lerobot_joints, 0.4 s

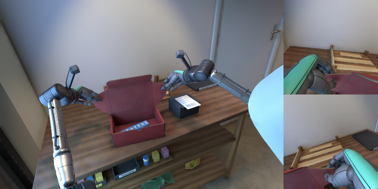R joints 67 28 -38 95 30 -70 89, 702 -93 177, 40 63 -66, 84 -54 0, 8, tips 15 35 125, 21 58 126, 4 58 126, -13 61 121, -27 61 109. L joints 73 21 -10 59 53 -70 29, 758 211 178, 15 -73 -67, -98 -20 0, 11, tips 15 -32 124, 21 -58 126, 4 -59 125, -12 -60 122, -28 -61 109. Torso joints 178. Base. Camera 108 218 507, 83 -28 -48, -36 -93 -10
{"right_j1.pos": 67.2, "right_j2.pos": 28.4, "right_j3.pos": -37.8, "right_j4.pos": 94.9, "right_j5.pos": 30.0, "right_j6.pos": -69.8, "right_j7.pos": 89.2, "right_grip.pos": 8, "right_thumb_x.pos": 15.4, "right_thumb_y.pos": 35.0, "right_thumb_z.pos": 124.7, "right_index_x.pos": 21.2, "right_index_y.pos": 58.5, "right_index_z.pos": 125.8, "right_middle_x.pos": 4.4, "right_middle_y.pos": 57.5, "right_middle_z.pos": 126.1, "right_ring_x.pos": -12.6, "right_ring_y.pos": 61.5, "right_ring_z.pos": 121.3, "right_little_x.pos": -27.4, "right_little_y.pos": 61.2, "right_little_z.pos": 109.2, "left_j1.pos": 73.1, "left_j2.pos": 20.7, "left_j3.pos": -10.5, "left_j4.pos": 59.4, "left_j5.pos": 53.5, "left_j6.pos": -69.6, "left_j7.pos": 28.7, "left_grip.pos": 11, "left_thumb_x.pos": 15.3, "left_thumb_y.pos": -32.4, "left_thumb_z.pos": 124.3, "left_index_x.pos": 21.0, "left_index_y.pos": -57.9, "left_index_z.pos": 125.7, "left_middle_x.pos": 4.2, "left_middle_y.pos": -58.8, "left_middle_z.pos": 125.3, "left_ring_x.pos": -12.4, "left_ring_y.pos": -59.6, "left_ring_z.pos": 121.9, "left_little_x.pos": -27.8, "left_little_y.pos": -60.9, "left_little_z.pos": 109.1, "t1.pos": 178.3, "forward.pos": 0.0, "left.pos": 0.0, "turn_left.pos": 0.0}

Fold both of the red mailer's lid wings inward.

{"right_j1.pos": 68.0, "right_j2.pos": 26.5, "right_j3.pos": -38.6, "right_j4.pos": 93.4, "right_j5.pos": 28.7, "right_j6.pos": -69.9, "right_j7.pos": 89.8, "right_grip.pos": 0, "right_thumb_x.pos": 15.3, "right_thumb_y.pos": 40.6, "right_thumb_z.pos": 123.1, "right_index_x.pos": 21.2, "right_index_y.pos": 53.2, "right_index_z.pos": 124.2, "right_middle_x.pos": 4.4, "right_middle_y.pos": 52.7, "right_middle_z.pos": 125.5, "right_ring_x.pos": -12.7, "right_ring_y.pos": 58.9, "right_ring_z.pos": 121.6, "right_little_x.pos": -27.5, "right_little_y.pos": 51.5, "right_little_z.pos": 109.3, "left_j1.pos": 72.2, "left_j2.pos": 20.6, "left_j3.pos": -10.7, "left_j4.pos": 61.3, "left_j5.pos": 52.7, "left_j6.pos": -69.6, "left_j7.pos": 30.4, "left_grip.pos": 3, "left_thumb_x.pos": 15.2, "left_thumb_y.pos": -34.8, "left_thumb_z.pos": 124.4, "left_index_x.pos": 21.0, "left_index_y.pos": -50.7, "left_index_z.pos": 125.8, "left_middle_x.pos": 4.2, "left_middle_y.pos": -53.2, "left_middle_z.pos": 124.9, "left_ring_x.pos": -12.5, "left_ring_y.pos": -55.4, "left_ring_z.pos": 121.6, "left_little_x.pos": -27.5, "left_little_y.pos": -52.2, "left_little_z.pos": 109.1, "t1.pos": 178.3, "forward.pos": -0.1, "left.pos": 0.1, "turn_left.pos": 0.0}
